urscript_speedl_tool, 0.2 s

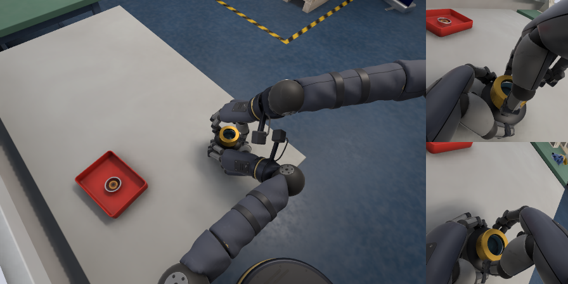R 62 546 351, 0 100 0, -90 0 43, 55, tips 15 13 124, 24 82 125, 6 83 125, -10 40 65, -21 39 59. L 64 586 342, -8 59 80, 99 0 10, 78, tips 15 -1 124, 24 -95 125, 6 -94 125, -10 -43 56, -22 -42 51. Camera 1458, 2 86 51, 100 -3 0

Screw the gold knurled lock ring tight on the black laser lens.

speedl(in_tool([-0.003, -0.002, 0.000, 0.00, 0.01, -0.57]), a=5) # right
rq_move(150) # right
set_thumb([-0.003, -0.010, 0.005]) # right
set_index([-0.004, -0.006, 0.004]) # right
set_middle([0.000, -0.007, 0.001]) # right
set_ring([0.004, 0.000, 0.004]) # right
set_little([-0.004, 0.002, 0.002]) # right
speedl(in_tool([0.000, 0.000, 0.000, 0.00, 0.00, 0.00]), a=5) # left
rq_move(88) # left
set_thumb([0.000, 0.000, 0.000]) # left
set_index([0.000, 0.000, 0.000]) # left
set_middle([0.000, 0.000, 0.000]) # left
set_ring([0.000, 0.000, 0.000]) # left
set_little([0.000, 0.000, 0.000]) # left
